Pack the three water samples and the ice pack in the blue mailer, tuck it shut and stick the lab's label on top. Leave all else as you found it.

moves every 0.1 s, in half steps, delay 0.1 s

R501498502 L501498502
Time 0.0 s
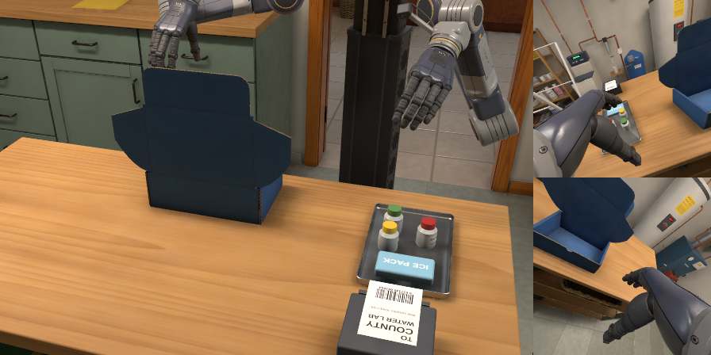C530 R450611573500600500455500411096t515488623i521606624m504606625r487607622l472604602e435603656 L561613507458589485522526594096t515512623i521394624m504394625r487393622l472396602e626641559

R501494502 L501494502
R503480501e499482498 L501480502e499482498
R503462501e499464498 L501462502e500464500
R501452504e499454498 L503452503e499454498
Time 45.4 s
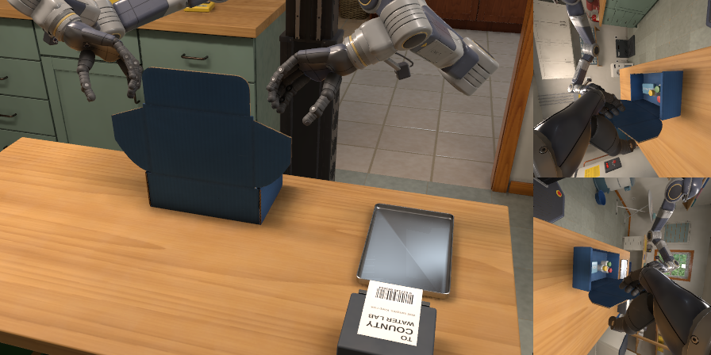C530 R426603508523574437591507541058t515511624i521583625m504584625r488584622l473586609e400592595 L510604486445572457558496419058t515490625i522417626m504416625r487416622l472414609e596596536

R514500466503488512500 L481498454496522478500
L490498487498508490500
R502498506501500502500 L501498502
hold
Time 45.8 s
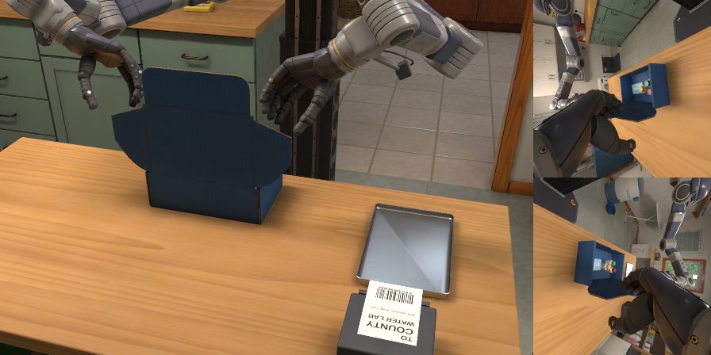C530 R427604504522576439588511547058t515511624i521583625m504584625r488584622l473586609e403587589 L508604480448576461548489413058t515490625i522417626m504416625r487416622l472414609e587588531

R503500503 L501500504
R514520497 L487520505e498504501
R527542491 L473544509
R534552493e508530499 L466554512
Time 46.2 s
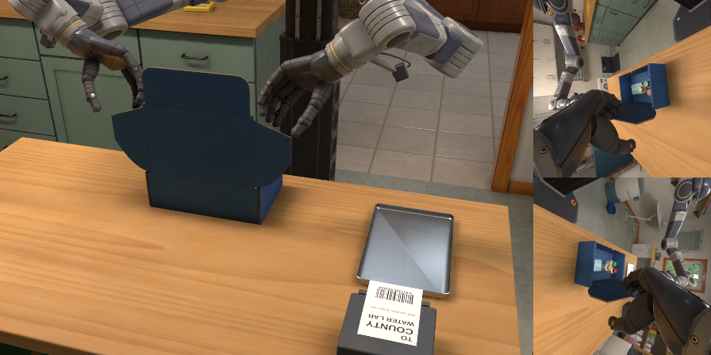C530 R430608503522577440588511546058t515511624i521583625m504584625r488584622l473586609e404590589 L505609481449576461549489413058t515490625i522417626m504416625r487416622l472414609e587590531

R536552494e509530501 L465552514
R527532498501510493500e506528504 L477532512506490504500
R513506501504522483500e500524511 L490506508513478512500
R506492504506526478500 L497492508517474515500
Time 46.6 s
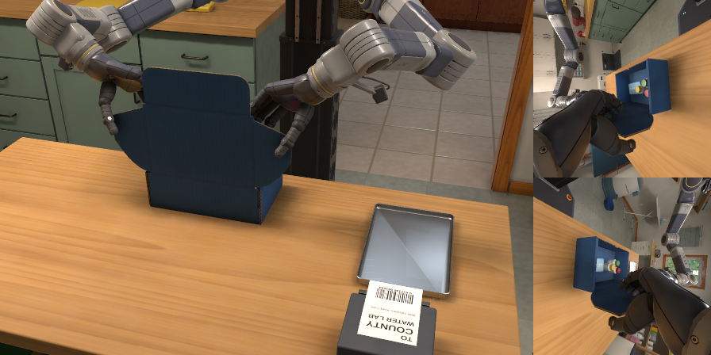C530 R436616502521576439592505539058t515511624i521583625m504584625r488584622l473586609e405597591 L499616483449576461556495417058t515490625i522417626m504416625r487416622l472414609e586596533

R507490506508526477500 L499490509519474514500
R508490510509526479500 L500490511520472513500
R507490512511528480500 L501490513520472511500t501500500
R508490514511528480500 L502490516520472511500
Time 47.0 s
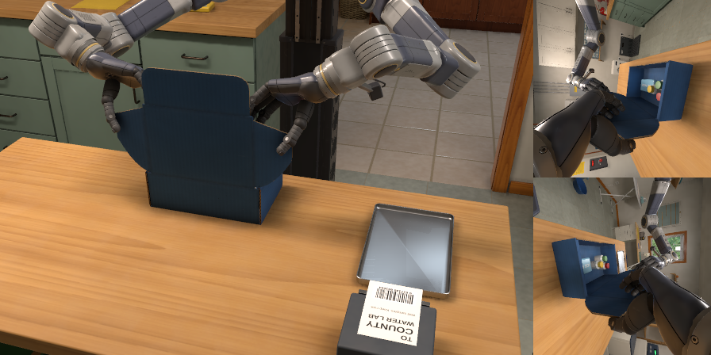C530 R437614503521578441597488519059t515510624i521583625m504584625r488584622l473586609e404603596 L499614485450577462572513431058t514490625i522417626m504416625r487416622l474414609e590602536

R510490515511528480500 L501490519520472511500
R513492516511528480500l498499501e494520528 L499492520521472509500l498501500
R515492516512528482500 L497492520520472507500t501498500i499501500m500501500r500505500l498506500e518510512
R516492513515528483500 L495492519522472506500t501493500i499503500m500502500e518508512
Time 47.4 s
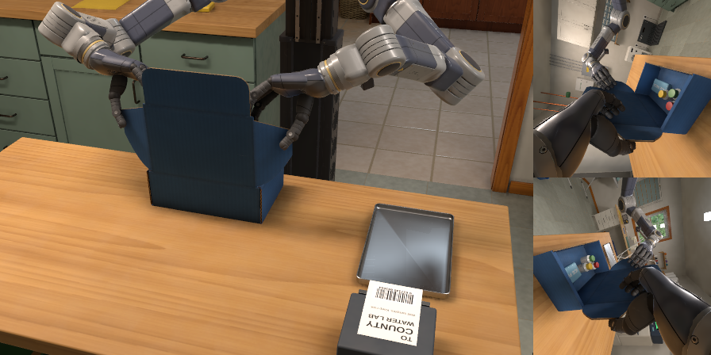C530 R439613506520580443596473496059t514509624i521583625m504584625r488584622l473587609e403607603 L499612489452580464583527451059t514491625i521417626m504416625r487417622l474415609e595606540

R520492511515528483500t501502501 L491492521522472506500t501489499i499506499m500503499l499505500e513508510
R523492510515528483500l498499500 L487494520522472506500t501491499i500504499e510506509
R525494509516528485500 L485494521521472504500i500504500m500504500r500504500l499504500
R533494506516526487500t501503500i500499500r500495500l499496500 L477494522520472503500t501496500r500505500l499505500
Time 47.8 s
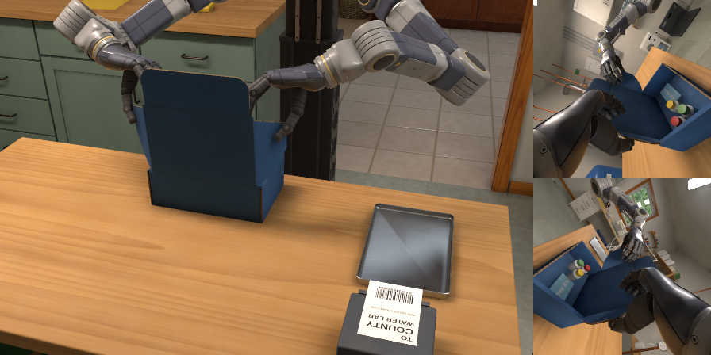C530 R444611508519584449589463472060t514509625i521583625m504584625r488584622l472585609e402610607 L496611493457584468590537475049t514485624i521422625m504420625r487422622l473420609e598607542

R538496502517524489500t501510499i500495500m500498500l500495500 L468496523520476501500t501497500i500501500
R540498499513516495500t502519498i500491499m500496500 L466498522514486497500t501498500
R540498499507504501500t502523497i500489499m500494500 L465500520t501499500i500499500
R528498500t501497500i500505500m500501500r500505500l500505500 L476500514501502497500
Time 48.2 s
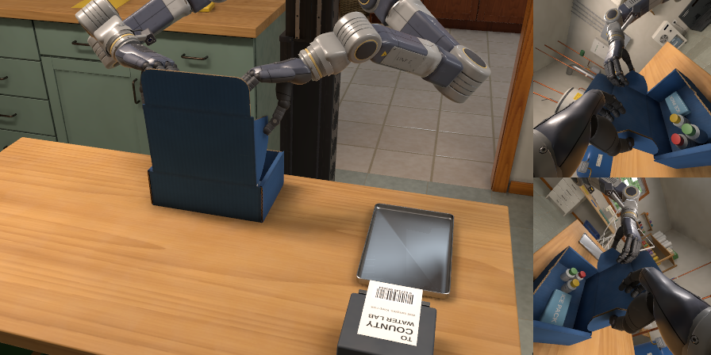C530 R452611508517588455583463458042t515520624i521575625m504580625r488579622l473580609e402609606 L489611497461587471592538490049t513486624i521423625m504422625r487426622l472424609e596605540

Rt501488500r500505500 L488502509t502499500i500499500m500499500
Rt501484501
Rt501490500 Li500499500
Rl500501500
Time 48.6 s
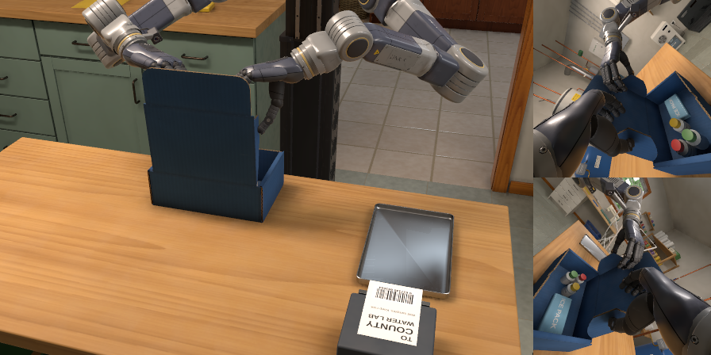C530 R453611508516588456584464459062t515506624i521583625m504583625r488584622l473585610e403609605 L488611498461588472592537489051t514487624i521422625m504421625r487426622l473425609e595605539

hold
Rt500502500
R490478508501500504500t500503500l499501499 L514478503500500494500e507472491
R472442522507502512500t500505500 L536440503498498486500e517438483
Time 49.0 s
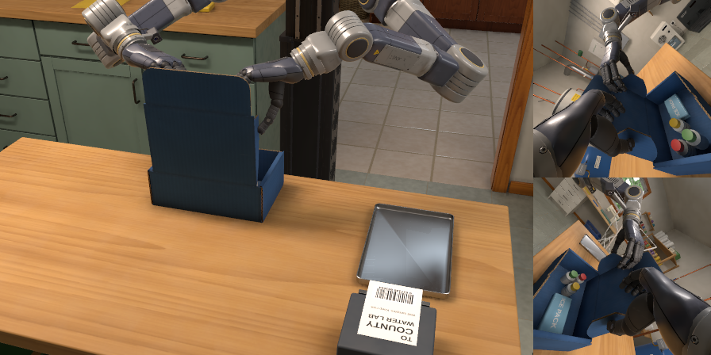C530 R452609508515589456584465459064t515504624i521584625m504583625r488584622l473586609e402608605 L489610498463589472593535489051t515487624i521422625m504421625r487426622l473425609e596602538

R468416528513512516500t500505500l499500500e467414492 L556422495498498486500t501502500i500496500m500496500r500491500l501494500e522436489
R479410523520526513500t500505500e471396488 L568434481t500503500i500495500r500490500l500490500e526456500
R492416512525538509500e483392479 L562458473503494501500l500491500e523484508
R503422497525544507500e498392468 L542480475508484510500e517502510
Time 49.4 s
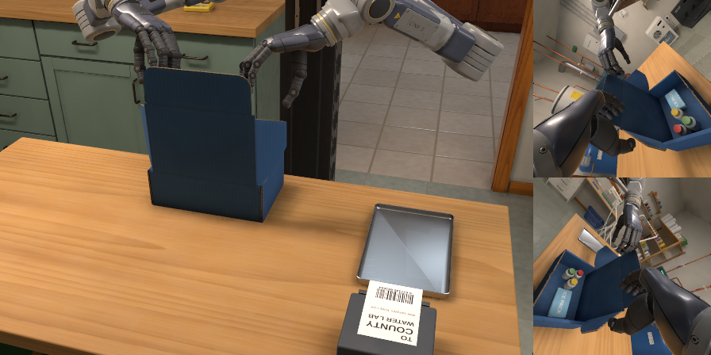C530 R446591513500595468577480440058t515510624i521584625m504583625r488584622l472586609e396586603 L502596494469590471595530492057t515489624i521417625m504417625r487417622l473416609e602593538

R511436485517546504500e507410465 L523492478514478514500
R518454475504550499500e510436477 L517494483514476514500
R523466467495552493500e514444477 L516496481512474514500
R529472460493554492500 L516498481512474514500
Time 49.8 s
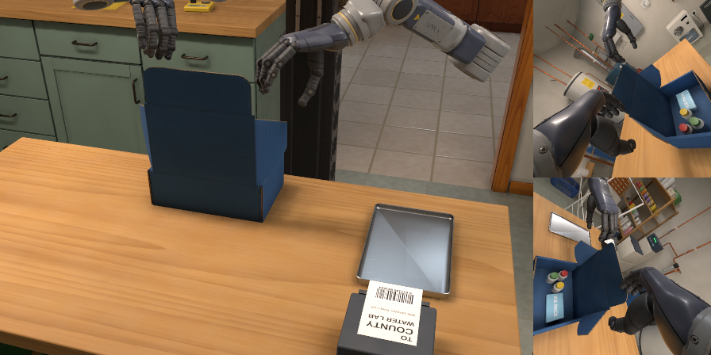C530 R449580508490597476549484414058t515510624i521584625m504583625r488584622l472586609e398569597 L506595489464590474591540512058t515490624i521417625m504417625r487416622l473414609e605595541

R533476459493554494500 L517498478512474514500
R534482461493554494500 L515500479513474516500
R533492465489552489500 L514502481513474516500
R537498468481548484500 L509504486512474514500
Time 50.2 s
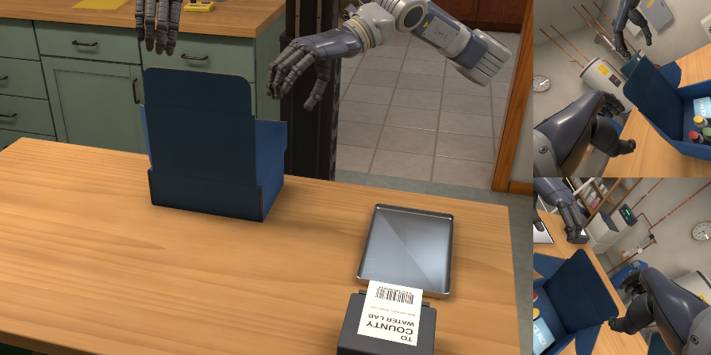C530 R456577498486596476510477403058t515510624i521584625m504583625r488584622l472586609e406559587 L510595484459588476581548535058t515490624i521417625m504417625r487416622l473414609e607599544

R539504474475546482500e534492462 L500520489511478511500
R540510477473546481500e536496462 L492544490507488506500
R531510485479534485500 L491546493501494504500
R515506494491516493500 L494524496
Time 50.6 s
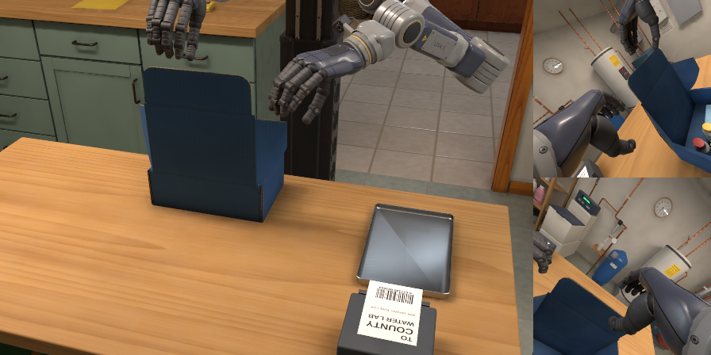C530 R465578492489592463476461411058t515510624i521584625m504583625r488584622l472586609e413558579 L509603481456587476573550546058t515490624i521417625m504417625r487416622l473414609e607604546

L498504501500500500500
L498498505
R498498505
hold
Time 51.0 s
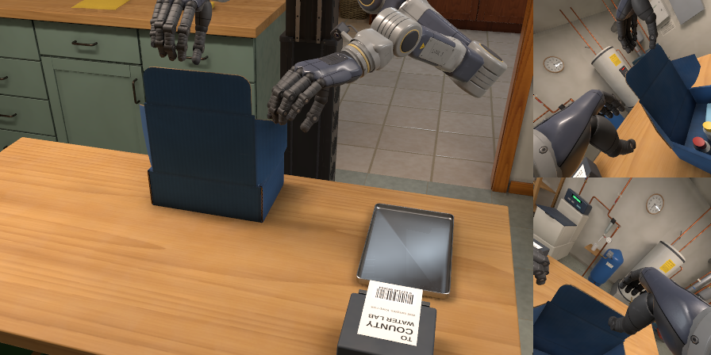C530 R465578492488592463474461412058t515510624i521584625m504583625r488584622l472586609e414559579 L508603481456587476573550546058t515490624i521417625m504417625r487416622l473414609e607605546

hold
R499500503
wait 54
R500510504t500506500i500494500m500495500r500494500l500495500
R500524506t500512500i500488500m500488500r500488500l500488500
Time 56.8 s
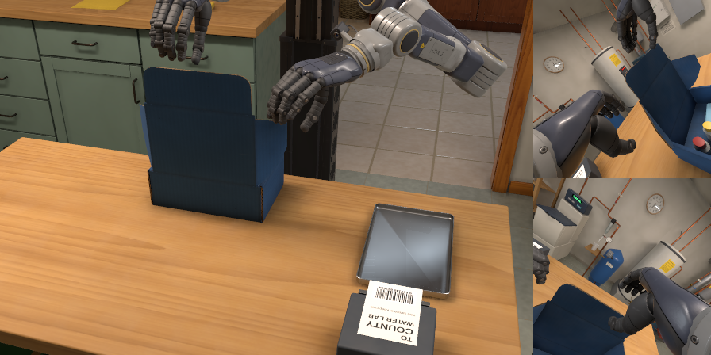C530 R465579492488592463474461412058t515510624i521584625m504583625r488584622l472586609e413559579 L509603481456587476573550546058t515490624i521417625m504417625r487416622l473414609e607605546

R500528506t500512500i500488500r500488500
R503526507t500511500i500488500m500488500r500488500l500489500
R505526513t500509500i500488500m500489500r500488500l500488500
R506524519t500509500i500490500m500490500r500495500l500489500e491506506
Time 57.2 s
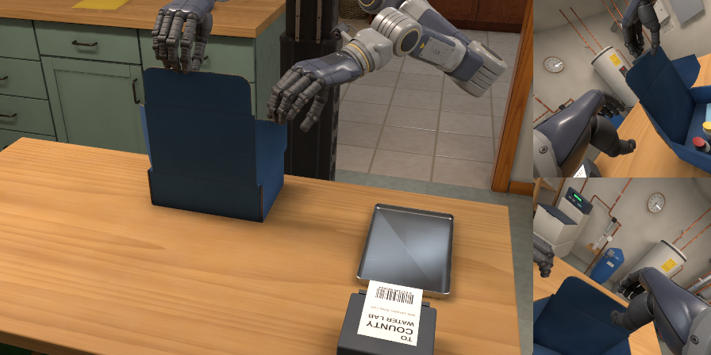C530 R465585493488592463474461412030t515524624i521569625m504569625r488569622l472572610e412563579 L509603481456587476573550546058t515490624i521417625m504417625r487416622l473414609e607605546

R505518528t500508500i500494500m500495500r500494500l500494500
R508508536502500499500t500503500m500497500l500498500
R511506539t500503500i500499500
R511506539t500504499i500496499m500498500l500499500
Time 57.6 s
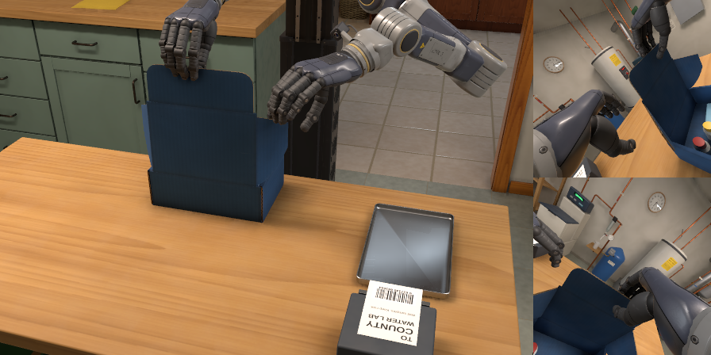C530 R467589499489592463474461411014t515532624i521561626m504561625r488562622l472564610e411563580 L509603481456587476573550546058t515490624i521417625m504417625r487416622l473414609e607605546

R510506537502500499500t501512497i500493498m500496499
R508506536t499500500i500501500m500499500e494496507
R505504524t499497501i500502500m500501500
Rt499494502i500503501
